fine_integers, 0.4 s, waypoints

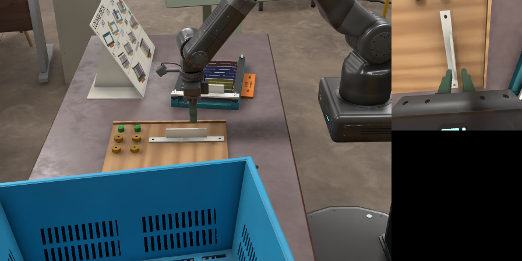R 560 48 85, 0 0 -100, 0 -100 0, 20. Base. Camera 516 1531 951, 2 -85 -53, -100 -1 -2
56007,4815,8474,31397,-56,16,2016,0,0,0

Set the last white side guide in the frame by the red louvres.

56271,5326,3579,31390,73,8,2016,-20,-1,0
